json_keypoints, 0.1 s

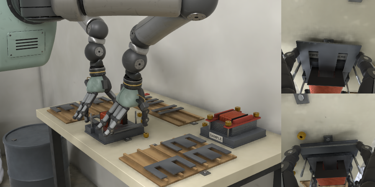R 359 -113 47, -1 21 -98, -100 -1 1, 113, tips 0 -67 146, 23 100 132, 0 64 148, -23 100 131. L 356 67 41, -1 -13 -99, 100 0 -1, 113, tips 0 66 146, 23 -99 132, 0 -64 148, -23 -103 129. Base. Camera -221 -1081 470, 53 81 -27, 83 -55 -3
{"right": {"points": [360.4, -138.1, 164.8, 425.6, -112.8, 46.9, 292.9, -114.2, 47.9], "thumb": [0.0, -66.5, 145.6], "index": [23.0, 99.7, 131.7], "middle": [0.0, 63.9, 147.7], "ring": [-23.0, 100.1, 131.4]}, "left": {"points": [357.6, 83.0, 160.3, 422.8, 67.6, 40.6, 290.0, 67.4, 42.0], "thumb": [0.0, 66.4, 145.6], "index": [23.0, -99.0, 132.4], "middle": [0.0, -64.1, 147.6], "ring": [-23.0, -103.0, 128.9]}, "base": [0.0, 0.0, 0.000]}

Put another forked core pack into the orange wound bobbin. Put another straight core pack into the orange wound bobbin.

{"right": {"points": [358.8, -120.2, 164.0, 417.7, -93.9, 46.8, 299.6, -95.2, 46.7], "thumb": [0.0, -25.4, 145.9], "index": [23.0, 104.3, 127.0], "middle": [0.0, 3.3, 141.6], "ring": [-23.0, 104.6, 126.7]}, "left": {"points": [357.4, 75.0, 160.6, 415.2, 59.4, 41.1, 297.3, 59.2, 42.2], "thumb": [0.0, 26.3, 146.1], "index": [23.0, -103.0, 128.6], "middle": [0.0, -2.8, 140.8], "ring": [-23.0, -102.7, 129.2]}}
